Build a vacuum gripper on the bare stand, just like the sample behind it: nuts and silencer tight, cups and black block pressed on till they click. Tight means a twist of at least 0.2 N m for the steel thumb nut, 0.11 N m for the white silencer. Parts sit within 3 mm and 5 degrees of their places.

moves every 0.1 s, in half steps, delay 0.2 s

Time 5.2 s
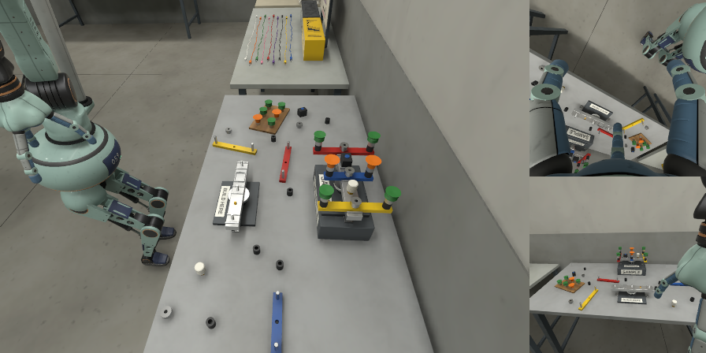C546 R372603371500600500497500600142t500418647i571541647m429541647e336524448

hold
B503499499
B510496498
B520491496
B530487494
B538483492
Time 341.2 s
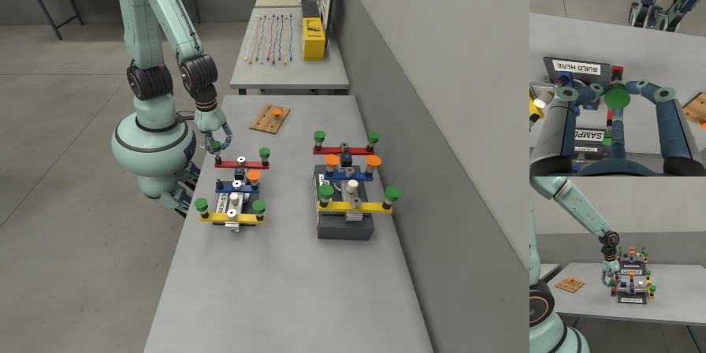C546 R455644420500600500546500589026t500478645i518510645m482510645e415522471

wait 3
R500502500
R498504499
R497506497
R498508499
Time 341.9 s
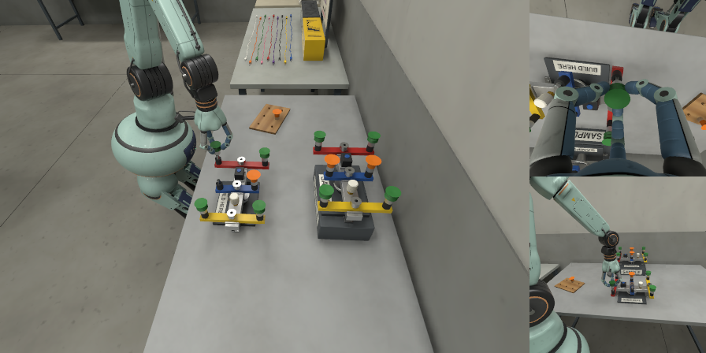C546 R455644420500600500546500589026t500478645i518510645m482510645e415522471

R500510500
R500510500
R500510500
R500510500
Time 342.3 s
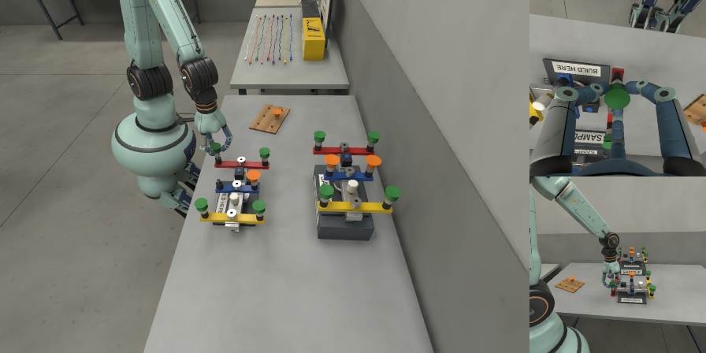C546 R455646420500600500546500589026t500478645i518510645m482510645e416523470

R500510500
R500510500
R500508500
hold
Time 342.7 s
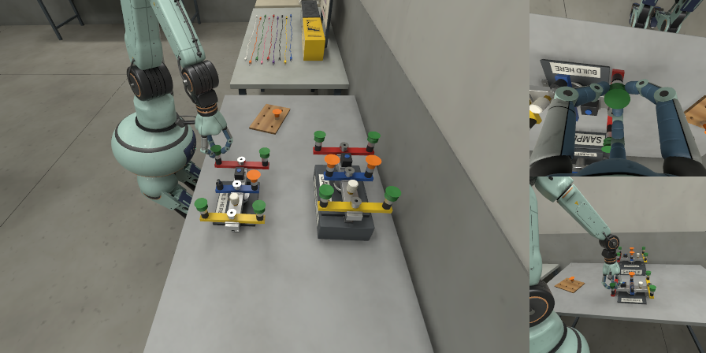C546 R455648420500600500546500589026t500478645i518510645m482510645e417523468

hold
Rt500521490i474485483m526485483
Rt500523488i472484480m528483480
R499504502i471483479m529483479
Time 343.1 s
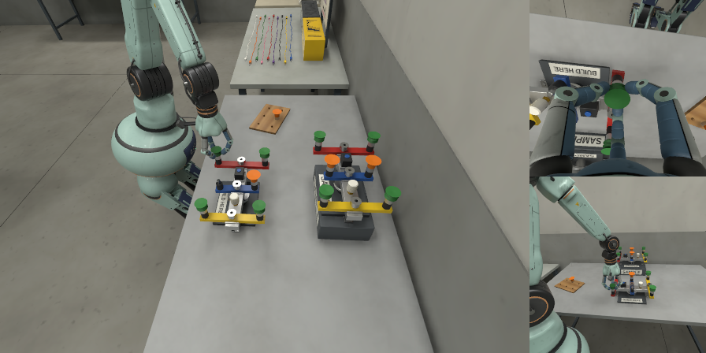C546 R455649420500600500546500589026t500478645i518510645m482510645e417523468

R500506500t500524487
R500512500i472483480
R500516500
R500520500
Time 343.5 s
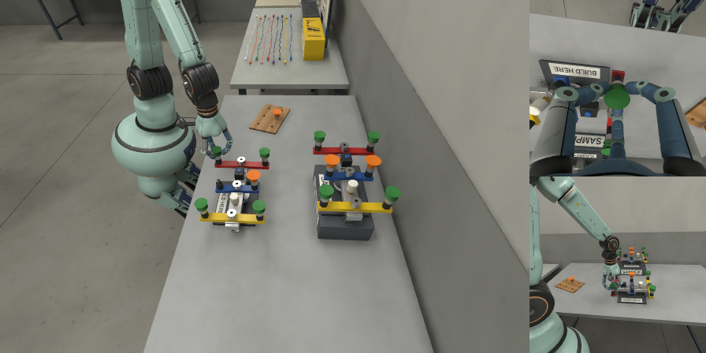C546 R455649420500600500546500589025t500478645i518510645m482510645e417523468

R500522500
R500522500
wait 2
R499510502t500512495i484491492m515491492
R499502502t500499500i499500500m501500500
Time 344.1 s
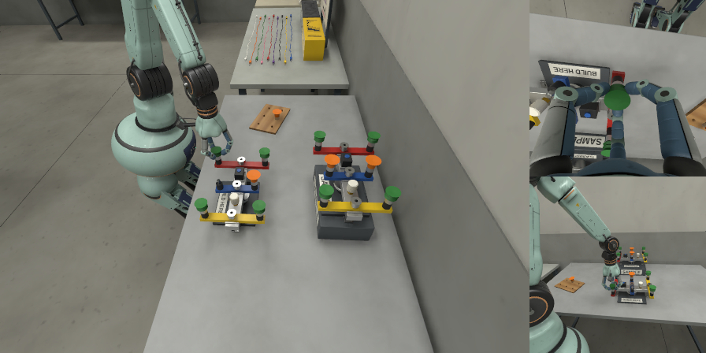C546 R454649420500600499546501589025t500479644i518510644m483510644e418523468

R500502500503500500500t500498500i502501500m499501500
R500502500t500497500i503501500m498502500
Ri502501500
R500496500
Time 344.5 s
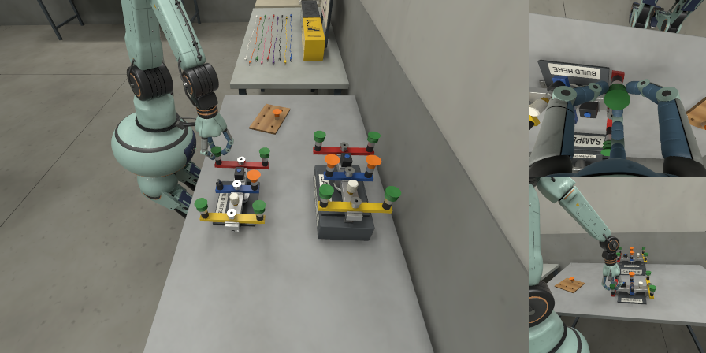C546 R454649420500600500546500589030t500476645i520511644m481511645e418523468

R500480500
R499458502t500495501i505503501m494503501
R501428506t500494501i506504501m493503501
R508412515t500494501i506504501m494503501
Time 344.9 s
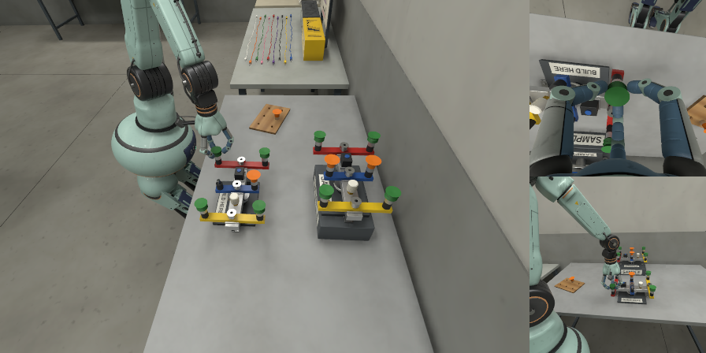C546 R454645420500600500546499589035t500473645i522512645m478513645e415522471

R530440551i504502501m496502501
R554480589502500501500
R562510604i501501501
R564522608
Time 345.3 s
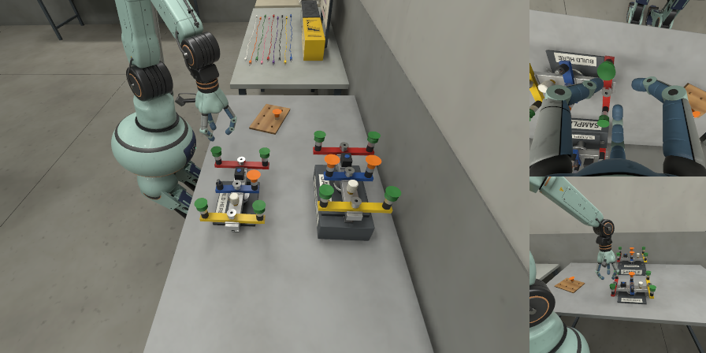C546 R459632428500600500546500589048t500468646i528516646m472516646e408521478

R563530606
R563536606
R564538605
R563540606
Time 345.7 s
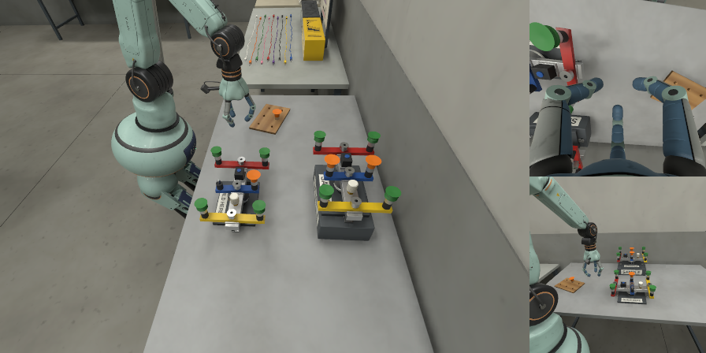C546 R474638454499600499546501589049t500468646i528517647m472516646e410521477

R561542605504500498500
R561544605
R561546605
R561546602
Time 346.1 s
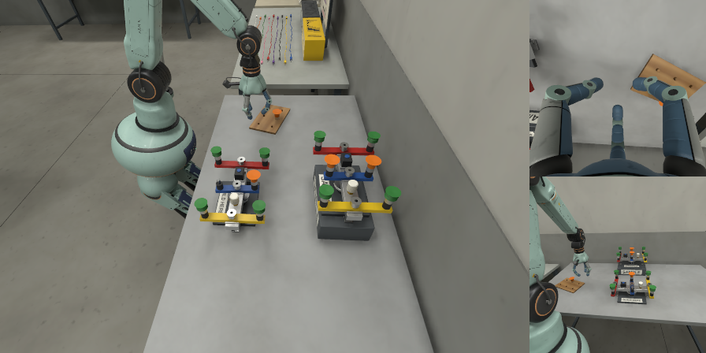C546 R488647476499600500546501589049t500468646i528517647m472516646e425525477

R558548600
R553546593
R546542580
R536536561
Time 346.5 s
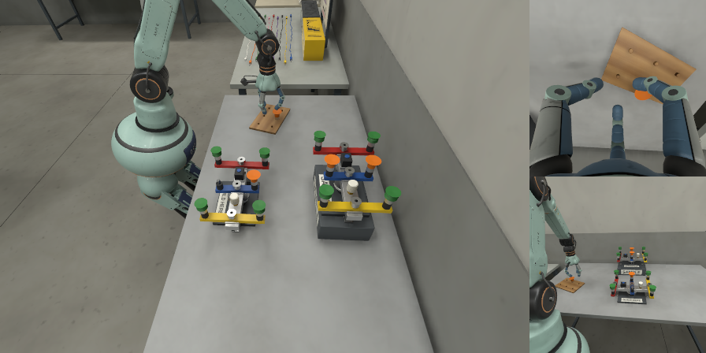C546 R501656497499600500546500589049t500468646i528517647m472516646e441532483

R522528542
R514520527
R508510512
R503504503
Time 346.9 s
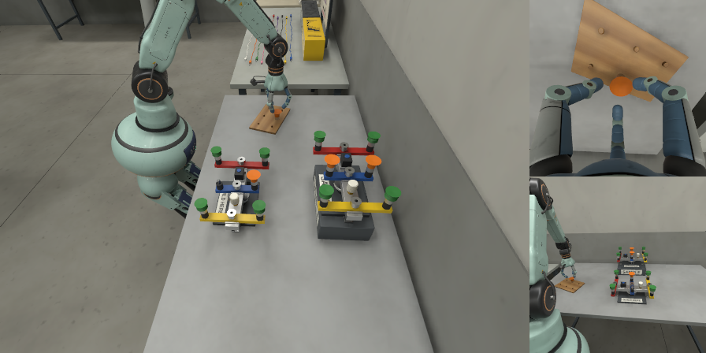C546 R507662507500600500546500589049t500468646i528517647m472516646e448538488

hold
hold
hold
hold
hold
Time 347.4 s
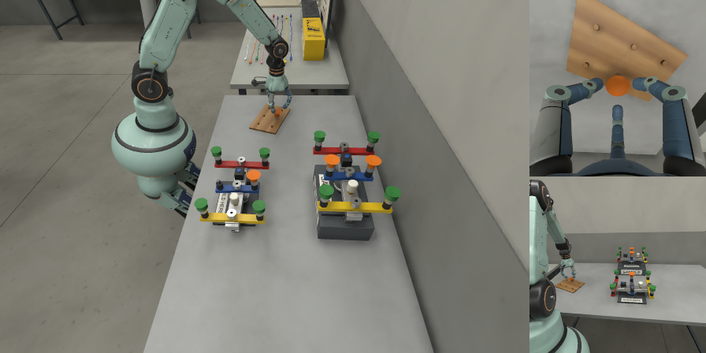C546 R507663508500600501546499589049t500468646i528517647m472516646e449538488

R502516501
R502534501
R502542501
R502538501t500503500i497498500m503499500
R500532500t500505499i493496498m506497498
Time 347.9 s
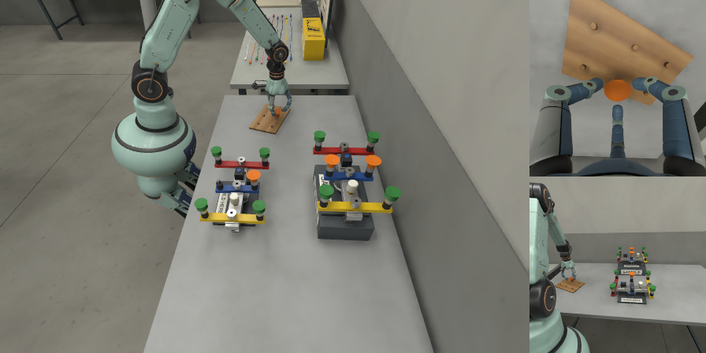C546 R507668508500600501546499589049t500468646i528517647m472516646e451540489

R500522500498500499500t500502500i498498500m502499500
R498512499t500506499i492495498m508495498
Rt500499501i501500501m498501501
Ri502501501m498501501
